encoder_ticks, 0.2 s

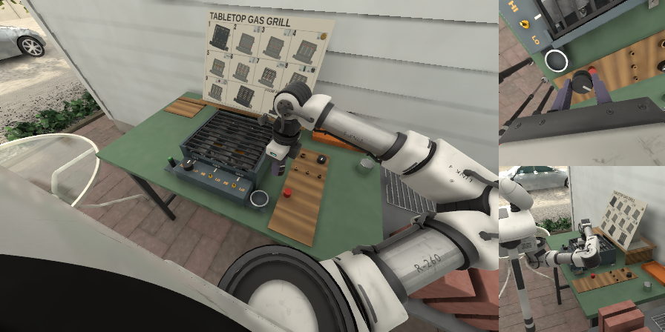R joints 52 100 -74 129 -72 97 1, 587 82 1017, 0 -1 -100, 98 -22 0, 37. Torso joints 638. Base. Head 24 50. Camera 240 31 1425, 59 26 -77, 41 -91 0
2645,3181,1211,3510,1225,3151,2060,37,638,0,0,2048,2320,2617

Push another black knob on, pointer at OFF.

2534,3190,1212,3503,1232,3146,1999,27,638,0,0,2048,2319,2617
